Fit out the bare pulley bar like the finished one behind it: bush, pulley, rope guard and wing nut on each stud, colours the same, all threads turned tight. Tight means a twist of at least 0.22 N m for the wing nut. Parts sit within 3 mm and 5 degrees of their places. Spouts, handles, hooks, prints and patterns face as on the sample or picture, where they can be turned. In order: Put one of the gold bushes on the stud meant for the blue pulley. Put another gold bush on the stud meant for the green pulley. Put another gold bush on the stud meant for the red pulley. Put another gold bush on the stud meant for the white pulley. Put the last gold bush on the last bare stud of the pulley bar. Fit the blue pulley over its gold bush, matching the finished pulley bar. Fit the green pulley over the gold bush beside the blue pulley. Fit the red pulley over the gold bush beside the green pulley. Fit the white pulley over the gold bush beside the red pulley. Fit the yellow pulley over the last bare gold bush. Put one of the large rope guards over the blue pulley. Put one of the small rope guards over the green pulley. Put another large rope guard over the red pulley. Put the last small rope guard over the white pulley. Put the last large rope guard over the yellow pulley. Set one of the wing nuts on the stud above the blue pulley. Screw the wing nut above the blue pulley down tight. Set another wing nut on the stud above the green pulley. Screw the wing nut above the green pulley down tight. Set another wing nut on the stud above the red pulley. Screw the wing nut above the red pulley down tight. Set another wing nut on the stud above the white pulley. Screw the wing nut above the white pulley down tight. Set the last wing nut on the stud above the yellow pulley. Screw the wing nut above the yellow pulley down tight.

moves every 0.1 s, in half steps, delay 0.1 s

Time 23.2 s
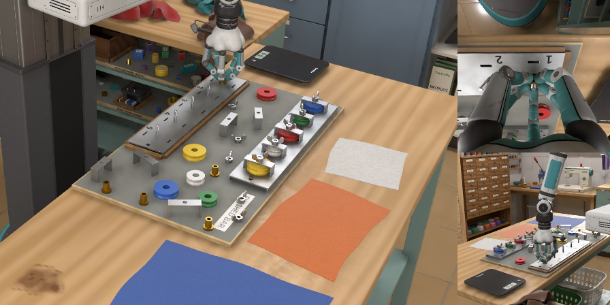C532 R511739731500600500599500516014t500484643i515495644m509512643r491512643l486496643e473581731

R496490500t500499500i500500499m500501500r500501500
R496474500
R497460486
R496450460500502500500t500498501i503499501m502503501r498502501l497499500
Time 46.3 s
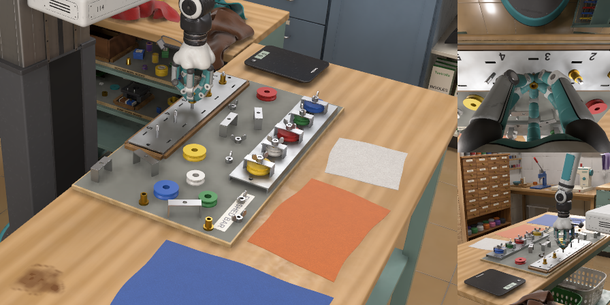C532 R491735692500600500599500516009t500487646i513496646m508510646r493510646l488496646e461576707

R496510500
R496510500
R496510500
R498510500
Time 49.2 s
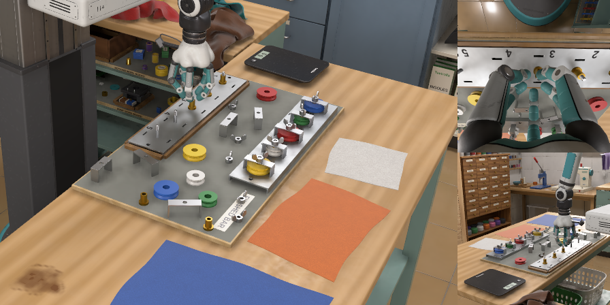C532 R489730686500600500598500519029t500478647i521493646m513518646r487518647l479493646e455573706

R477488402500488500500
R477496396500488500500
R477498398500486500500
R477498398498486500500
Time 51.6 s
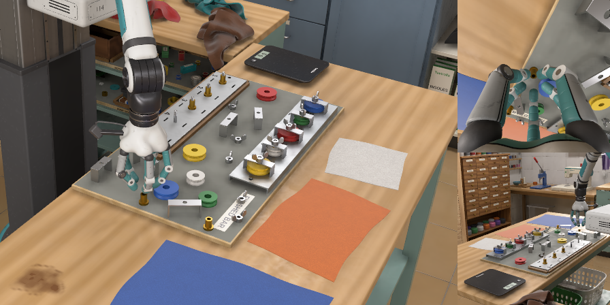C532 R469734589500600500580500560030t500477647i521493646m514519646r486519647l479493646e442603660

R500512500t500503499i497501499m498497499r503497499l503501499
R500522500t500501500i500501500m500499500r501499500l500500501
R500530500t500501500i500501500m500499500r501499500l501500500
R500532502t500504499i495502498m497495498r503495498l505502498
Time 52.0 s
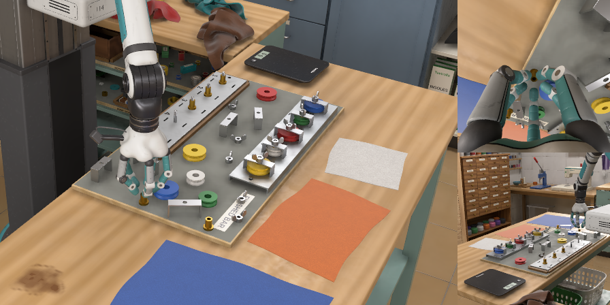C532 R469739588500600500580500560026t500480646i520494646m513517646r488517646l480493647e443606658

R498526502t500500501i500500501m500500501r500499500l501500500
R498514502t500501499i499500499m499499499r501498499l502501499
Rt500498501i501499501m501501501r499502501l498500501
Rl499500501
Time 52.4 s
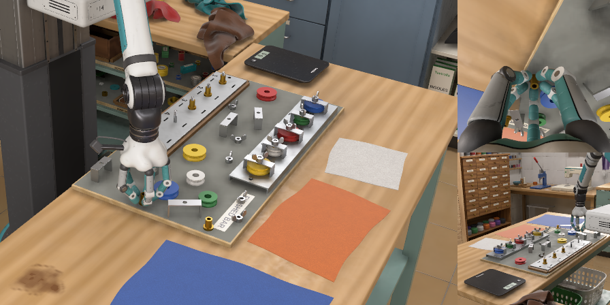C532 R469743588500600500580500560023t500480646i519494646m512516646r489515646l481494646e443609657

R500498502t500500501r500501501
Rt500504500i497501500m498497500r502497500l503501500
Rt500505500i494502500m497497500l505501500
Rt500505500i496501500m497496500r503496500
Rt500505500i496501500m497496500r503496500l505501500
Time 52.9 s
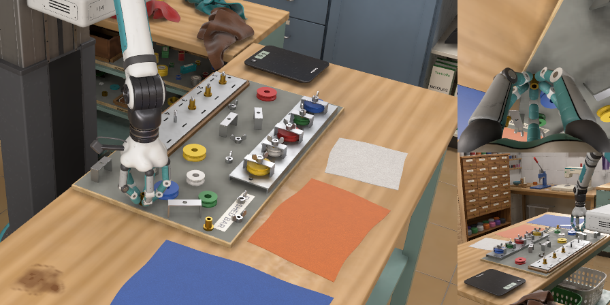C532 R469743588500600500580500560016t500485647i515495646m510513647r491513646l485495647e443609657

Rt500505500i496502500m497496500r503496500l505502500
Rt500501500i499500500m499499500r501499500l501500500
Rt500504497i495502497m496495496r504495496l505502497
Rt500508494i490503493m493490492r507490492l510503493
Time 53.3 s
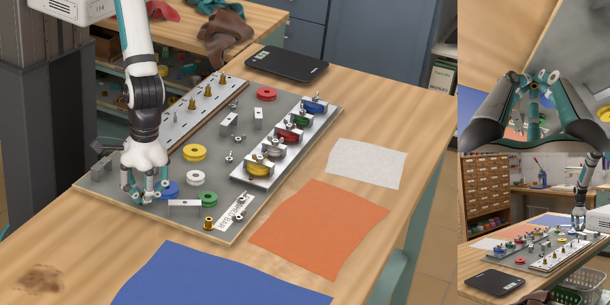C532 R469743588500600500580500560012t500487647i513495647m509512647r492512647l487496647e443609657

Rt500511493i487505491m491488490r509488490l513504491
Rm492489492l512504492
Rr508489492l511504493
hold
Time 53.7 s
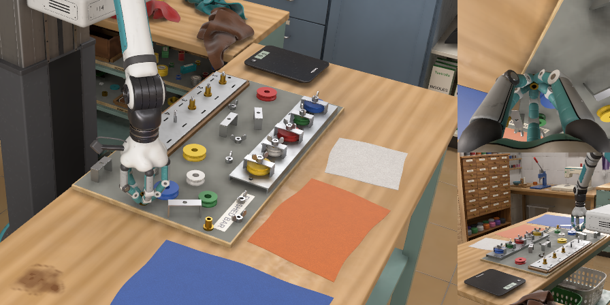C532 R469743588500600500580500560010t500488646i512496645m508511646r493510645l489496645e443609657

hold
hold
hold
R500496504
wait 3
R498482504
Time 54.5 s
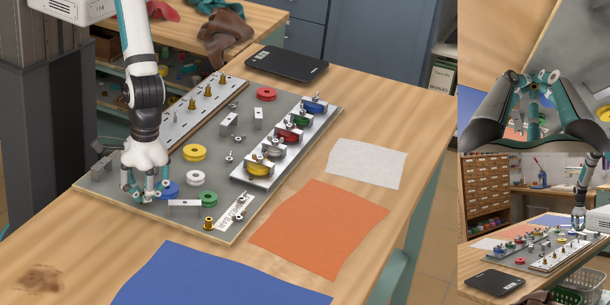C532 R469743588500600500580500560010t500488646i512496645m508511646r493510645l489496645e443608657

R499464506500502500500
R502438516500508500500
R503424532500512500500
R509430561500514500500
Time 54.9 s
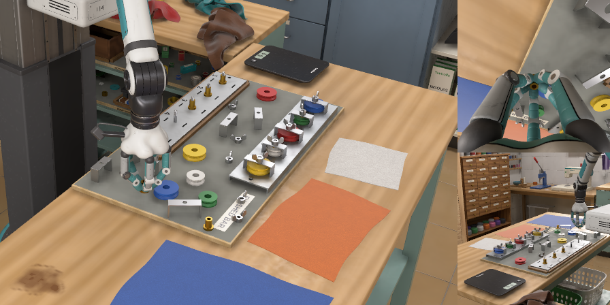C532 R469732592500600500583500556010t500488646i512496645m508511646r493510645l489496645e442599662

R511450587502516500500
R513472601502516500500
R513488607500516500500
R514496609500516500500m493489492l510503494
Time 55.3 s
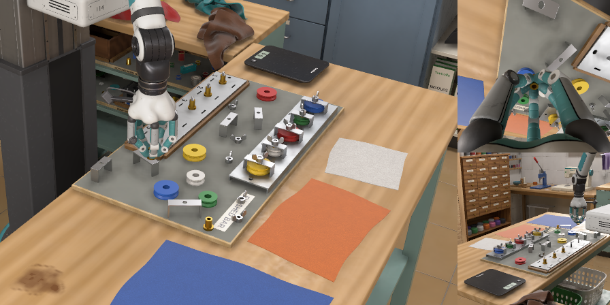C532 R472725612500600499589500546010t500488646i512496645m508511646r493510645l489496645e443586674

R514498609502516500500
R514500609502516500500
R515500607500516500500
R515498607500516500500
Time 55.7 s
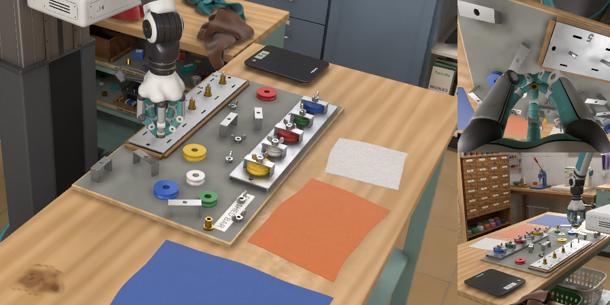C532 R476725635500600499594500535010t500488646i512496645m508511645r493510645l489496645e444579685

R513498607502516500500
R512498609502516500500
R513500607502516500500
R513504601502514500500
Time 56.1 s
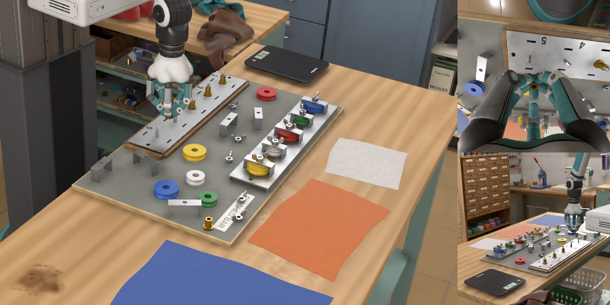C532 R479725658500600500597500524010t500488646i512496645m508511645r493510645l489496645e446573695

R512508589502512498500
R507516562500510498500
R501522532500506500500
R497516512502504500500
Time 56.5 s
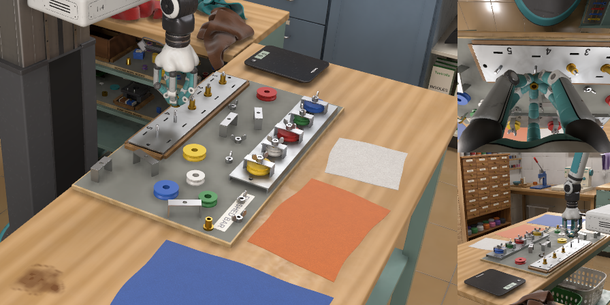C532 R481728672500600499599500516010t500488646i512496645m508511645r493510645l489496645e450573700

hold
hold
hold
hold
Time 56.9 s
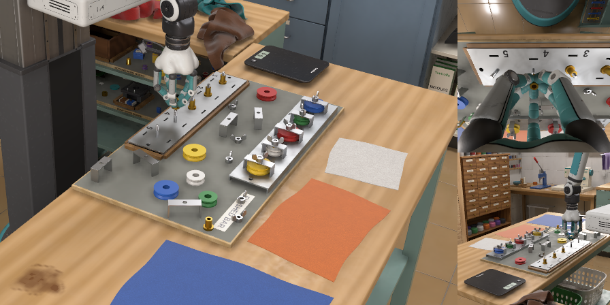C532 R481729672500600500599500516010t500488646i512496645m508511645r493510645l489496645e450573700

hold
hold
R498500498
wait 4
R496500500
R496504500
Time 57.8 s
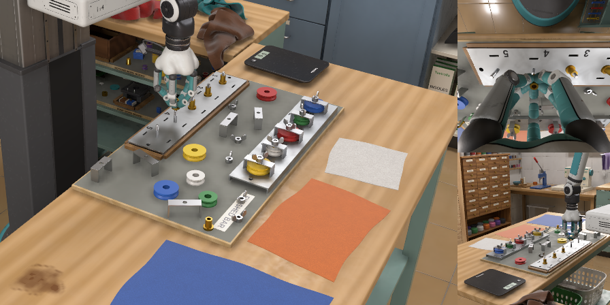C532 R481729672500600500599500516010t500488646i512496645m508511645r493510645l489496645e450573699

R496508500
R498510500
R498510500
R498510500t500511494i489505493m494489493l509502495
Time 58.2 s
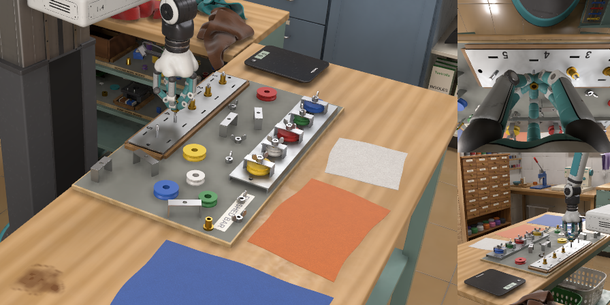C532 R481731672500600500599500516010t500488646i512496645m508511645r493510645l489496645e452575698

R498510500
R496510500
R496510500
R498510500
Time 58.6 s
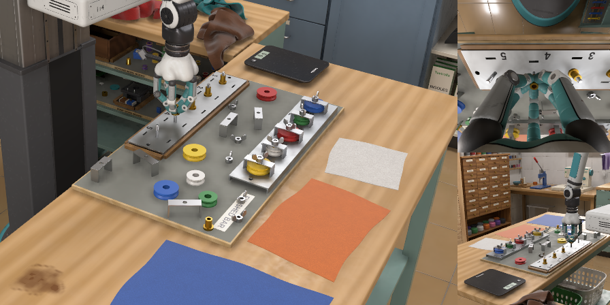C532 R481734672500600500599500516010t500488646i512496645m508511645r493510645l489496645e454576696

R498510500
R498510500
R498510500
R498510500
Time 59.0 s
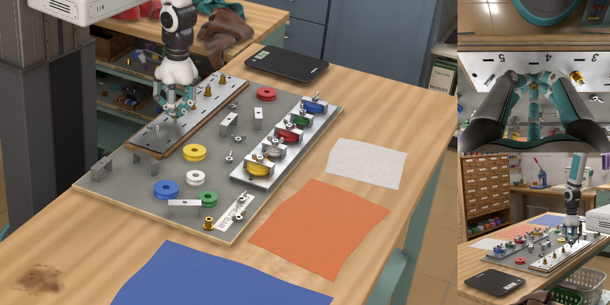C532 R481736672500600500599500516010t500488646i512496645m508511645r493510645l489496645e455578695

R498510500
R498510500
R498508500
R496504500
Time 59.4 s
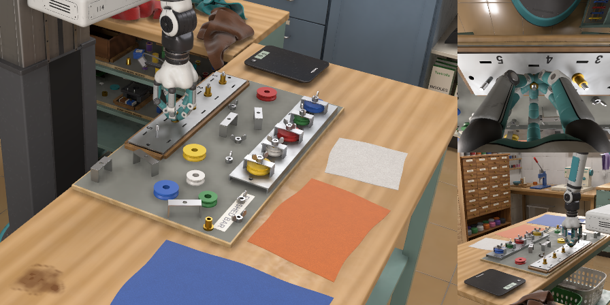C532 R481739672500600500599500516010t500488646i512496645m508511645r493510645l489496645e457580693

hold
hold
Rt500508495i491504495m495491495r506491494l507502496
Rt500503498i497501498m498497498r502497498l502501499
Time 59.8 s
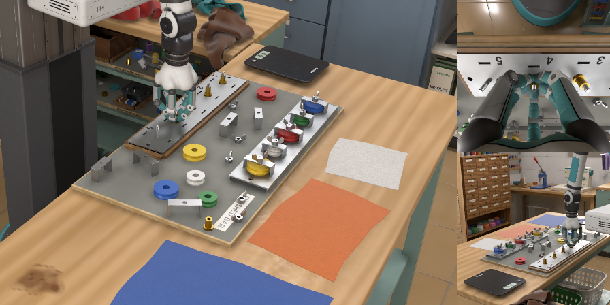C532 R481739672500600500599500516010t500488646i512496645m508511646r492511646l489496645e457580693

Rt500499500i501500500m500501500r500501500l499500500
hold
Rt500499500i501500500m501500500r500500499
Rt500499500m501500500r500500499l499499500
Rt500497500i503499500m502502500r498502500l497498500
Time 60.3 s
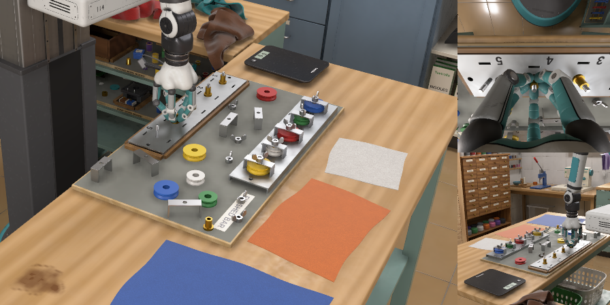C532 R481739672500600500599500516014t500486646i514495646m509513646r491513646l487496646e457580693

Rt500496500i503499500m503503499r497503500l496498500
Rl497499500
Rt500497500m501501500r499501500
Ri502499501m500501501r500501501l498500501
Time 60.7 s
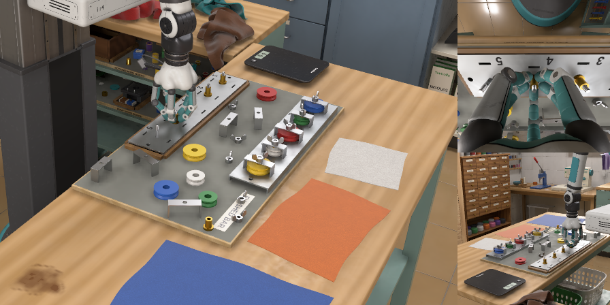C532 R480739672500600500599500516021t500482646i517495646m511515645r489515646l484494646e457580693

Rr500501501
Rm500501501l498500501
Rt500499500i501500500
Ri501500500
R498496500
R498484500
R500470496t500498500i502499500m501501500r498502500l497499500
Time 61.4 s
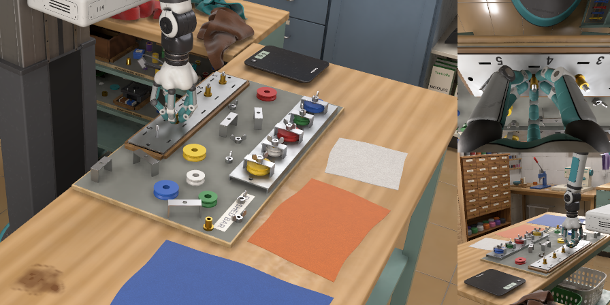C532 R481738672500600500599500516024t500480646i519494646m512516647r489516647l482494647e456579694

R504454479500502500500t500497500i503499500m502502500r498503500l496499500
R508448459500506500500
R513460430500510500500l498499500
R518480410500512500500
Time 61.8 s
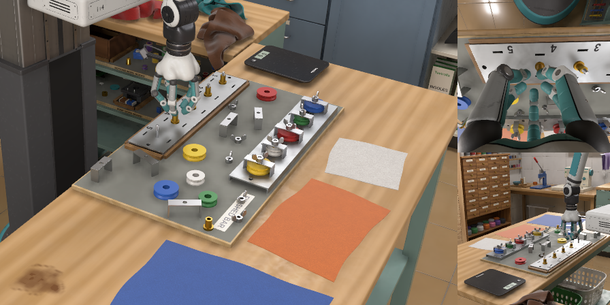C532 R483729664500600500599500512029t500477646i521493646m513518647r487519647l478493646e451575695

R521494399500514500500
R521498397500514500500
R521500397500514500500
R521498399498514500500
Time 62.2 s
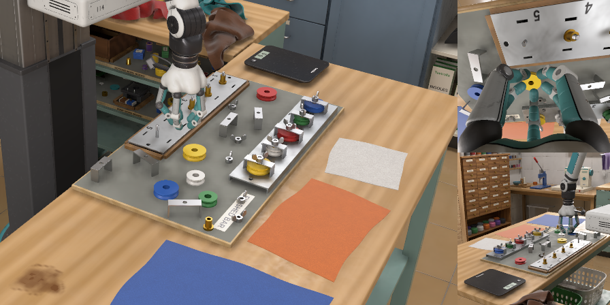C532 R488729642500600501600500502030t500477646i521493646m513518647r487519647l478493646e452581686

R521498399498514500500
R521498399498514500500
R521498399500514500500
R521498399500514498500
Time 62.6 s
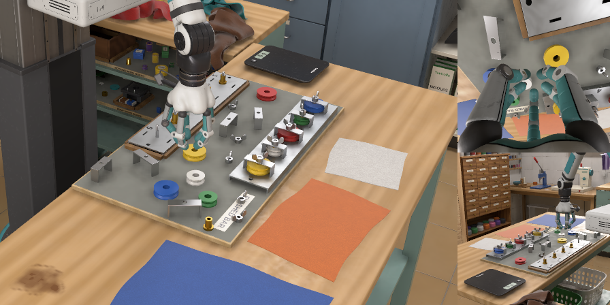C532 R493728620499600501600501491030t500477646i521493646m513518647r487519647l478493646e453590676

R521498399498512498500
R522498401498512500500
R522498401498514500500
R521500399498514500500
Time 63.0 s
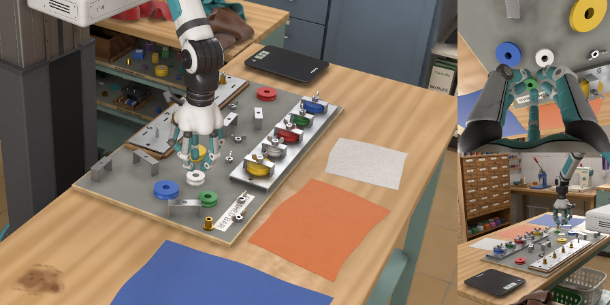C532 R498728598500600501598500481030t500477646i521493646m513518647r487519647l478493646e455603666

R523500399498514498500
R524500403498514498500
R519504415498512498500
R516508428498508500500
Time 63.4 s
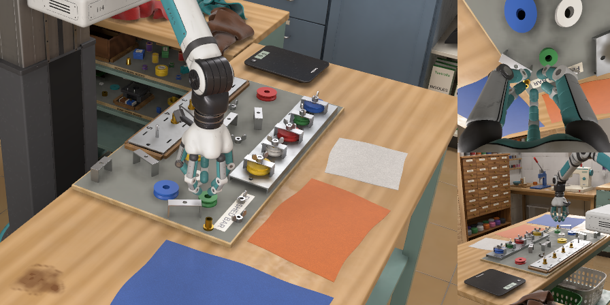C532 R502729578500600500596500472030t500477646i521493646m513518647r487519647l478493646e457622657

R512514446498508500500
R507522469
R501522488498504498500
hold
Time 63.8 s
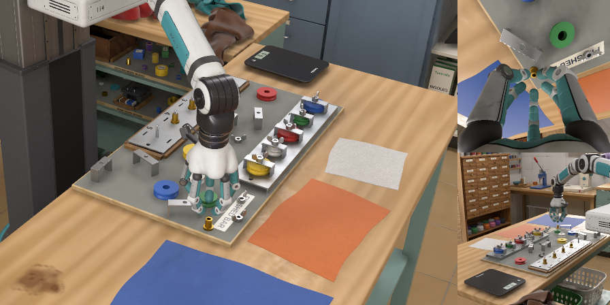C532 R504734570500600500595500468030t500477646i521493646m513518647r487519647l478493646e458637654

hold
hold
R500498502
hold
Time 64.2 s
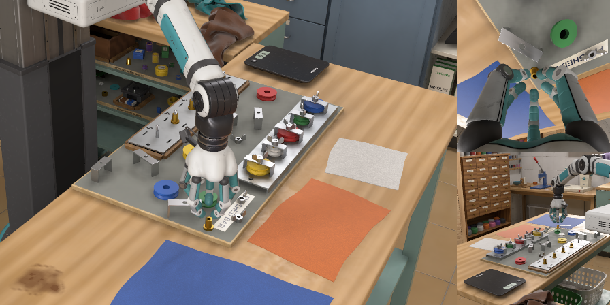C532 R504734569500600500595500467030t500477646i521493646m513518647r487519647l478493646e458637654

hold
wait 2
R498496504
hold
R498496504
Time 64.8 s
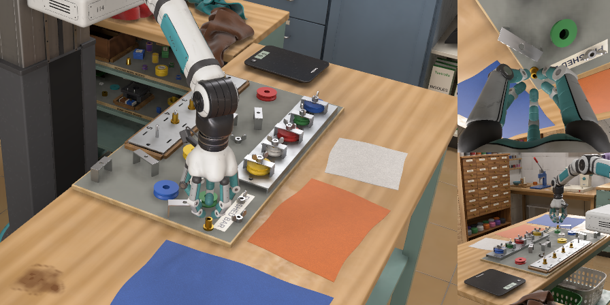C532 R504734570500600500595500467030t500477646i521493646m513518647r487519647l478493646e458637654

hold
hold
R500508502i499500500m499499500r501498500l501500500
R500518502m499499499r500499499
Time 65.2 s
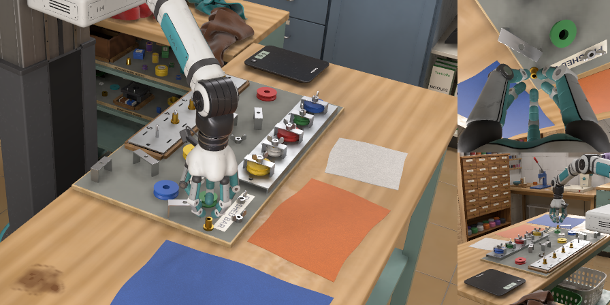C532 R504735570500600500595500467029t500477646i521493646m513518647r487519647l478493646e458637654

R500530502t500503499i495502498m496495498r503495498l505502498
R500534502t500500501i499500500m499499500r501499500l501500500
R498530502t500499500
R498518502t500503499i495502498m497496498r503496498l505502498
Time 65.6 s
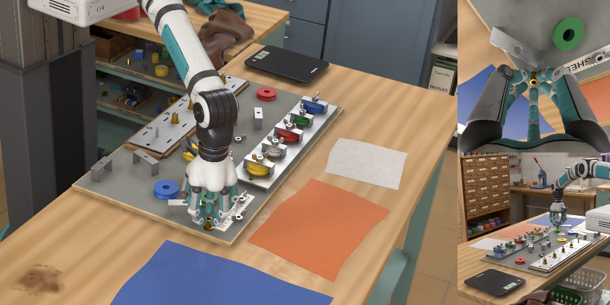C532 R504742570500600500595500467025t500478646i519493646m512516646r488516646l480493646e458643654

R498508502t500501500i500500501m500500501r500500501l500500501
Rt500502499i499501499m499498499r501498499l502501499
Rt500504498i494502497m496495497r504494497l506502497
Rt500501501i500500501m500500501r500500501l501500501
